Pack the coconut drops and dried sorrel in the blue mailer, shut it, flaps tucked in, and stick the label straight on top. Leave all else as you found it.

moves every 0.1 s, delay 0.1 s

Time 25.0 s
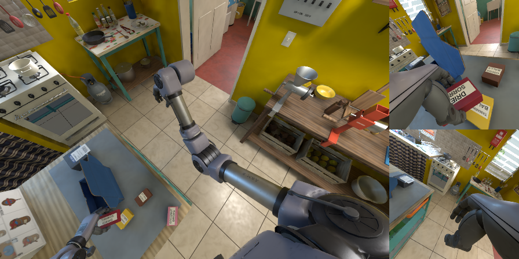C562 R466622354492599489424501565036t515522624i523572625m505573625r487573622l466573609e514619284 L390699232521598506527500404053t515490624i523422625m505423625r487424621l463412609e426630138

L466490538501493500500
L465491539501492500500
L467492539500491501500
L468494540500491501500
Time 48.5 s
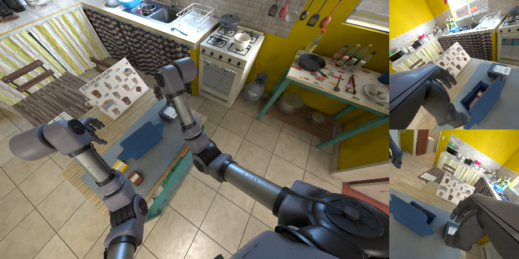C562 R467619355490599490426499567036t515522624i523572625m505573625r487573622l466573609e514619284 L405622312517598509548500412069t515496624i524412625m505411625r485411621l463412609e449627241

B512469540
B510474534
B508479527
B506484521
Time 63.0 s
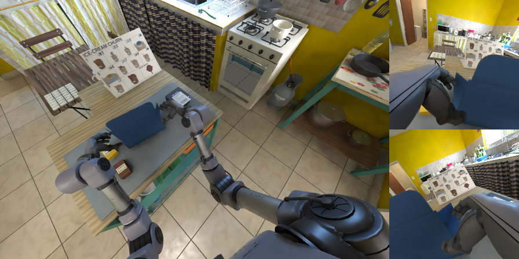C562 R461637347417554484481500598057t515511624i524582625m505583625r486582622l465579610e532644260 L409637312538571560585500447057t515489624i524417626m505417625r486417622l465420611e460645218

R489499504500495500500t500510500i499489500m500489500r501489500l502490500 L500499511500505500500t500490500i499511500m500511500r501511500l501505499
R490499503500495500500t500510500i499489500m500489500r501489500l502490500 L500499510500506500500t500490500i499512500m500511500r501511500l502507500
R490499502500494500500t500510500i499488500m500489500r501490500l502489500 L501499510500506500500t500490500i499512500m500511500r501511500l502510500
R489499501500493500500t500510500i499488500m500489500r501490500l501495500 L503499511500507499500t500490500i499512500m500511500r501511500l502510500
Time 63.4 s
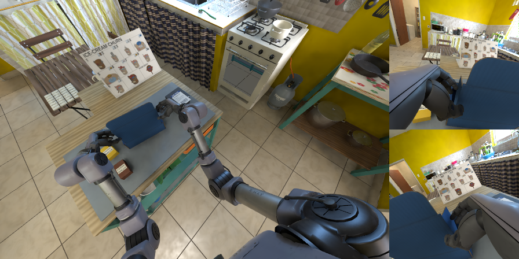C562 R457637349419554478473500596031t515523625i522569626m505569625r487568622l468567610e530642264 L410636316542571556580500440032t515477624i523429626m505431625r487432622l467428610e457644221

R489500499500492500500t500510500i500500499m500495500r500495500l501495500 L506500510500507499500t500490500i499507500m500505500r500505500l502510500
R489500496500492500500t500498500i500502499m500495500r500496500 L507500508500507500500t500502500i500500499m500505500r500504500l501505500
R491499494500493500500t501505498i499493498m500500499r500495500l501495500 L508500507501508500500t502491497i499509497m500502499r500504500l501505500
R492499494500493500500i499490499 L508499506501507500500t503482493i499514495m500504497l501504500
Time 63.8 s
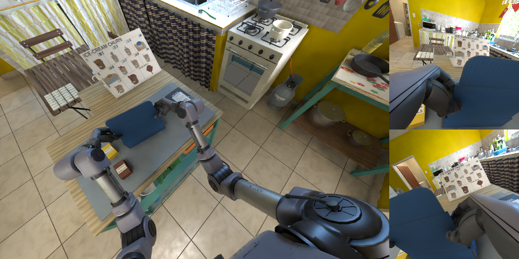C562 R452637348422554469463500593020t515529625i522566625m505561626r488561622l469560610e529640269 L412636320548571552574500432019t514472625i522435626m505440626r488440622l469438610e454642224

R494500494500494500500t501507498i499493499m500500499 L507499504500506500500t503473490i499516495m500505497
R496500495500495500500t501506499i500495499m500499500r500498500 L507499503500506500500i499514495
R496500495500495500500t501506499l500499500 L507499502500505500500i499511496m500506498r500506498l500502500
R496500495500495500500t500505499i500495499m500498500 L506500501500505500500t504486494i499511496m500507497r501507497l501503500
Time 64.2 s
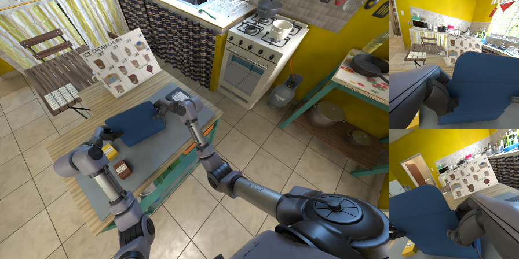C562 R450637345425554462455500589011t515534623i522559625m505561624r488556622l470557610e529639271 L415636321553571547567500426001t514459621i521443624m505442623r488442622l470442610e453641225

R497500495500495500500t500506499i500495499m500498500r500498499l500499500 L506500501500505500500t504487495m500507498
R498500495500496500500t500506498i500495499m500497499r500497499l500498500 L505499501500504500500t503490497i499509498m500505499r500504498
R499500496500496500500t501507498i500494499m500497499r500497499 L504499501500503500500t503492497i499507498m500504499r500502499l500501500
R498500496500496500500t502508497i499493498m500497499l500498500 L504500500500503500500t503493498i500505498m500503499r500501500
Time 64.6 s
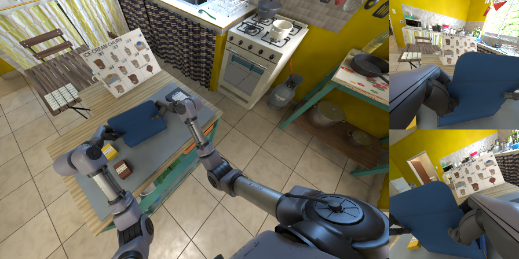C562 R450637343427554458449500586006t514537623i521557625m505558624r488556622l470556610e529638272 L417636321555571544562500422002t514461622i521444624m505445624r489445621l470445610e452640225

R498500496t502509498r500497499 L505500500500503499500t503496499i500503499m500501500
Rt502511497i499492498m500498500 L504500501t503499500i500502500m500499500
R497500497499499500500t502510497i499493498 Lt502499500i500501500m500501500
Rt502508498i500494498l500499500 Li500502500m500502500r500499500l500502500
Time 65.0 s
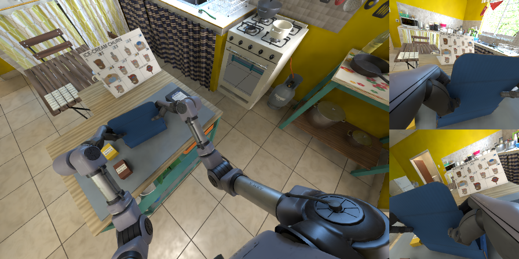C562 R450637342429554455447500585005t514537623i521556625m505557624r489555621l470554610e529638273 L418636321557571542560500420004t515463623i521444625m505444624r489445621l470445610e451640225

Rt502504499i500496498m500499500r500499499 Lt501499501
R499500500t501502499i500497499m500499500r500499500 Lt501499500i500501500m500501500l500501500
R499500501500501501500t500501500i500499500m500501500r500499500 L500500501500499500500t500499500m500500499r500501500l500499500
R500500502500503500500t500501500i500500501r500501500l500501500 L498501501500498500500t500500499i500499500m500499500l500498500
